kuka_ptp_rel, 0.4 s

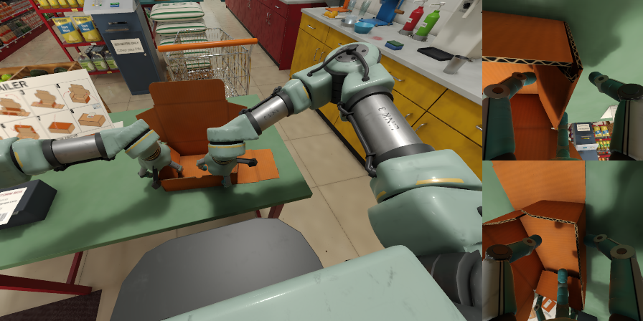R joints 99 20 -113 122 -143 83 133, 468 -35 63, 39 10 -91, -65 73 -21, 74, tips 0 -45 147, 39 23 147, -39 22 147. L joints 86 34 -99 110 -150 94 173, 550 150 44, 41 5 -91, -46 88 -16, 92, tips 0 54 146, 46 -27 146, -47 -26 147. Torso joints 318. Base. Camera 100 -19 548, 62 -16 -77, -25 -97 0

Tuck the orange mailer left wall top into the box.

R: PTP_REL {A1 0.08, A2 2.62, A3 -0.39, A4 -0.97, A5 1.81, A6 -3.80, A7 -5.16}
R: GRIP(73.3)
R: SET_index({index_x 0.1, index_y -0.7, index_z -0.9})
L: PTP_REL {A1 -3.54, A2 -0.92, A3 4.97, A4 -0.22, A5 -4.02, A6 6.46, A7 -1.02}
L: GRIP(91.7)
L: SET_index({index_x 0.9, index_y 0.7, index_z -0.1})
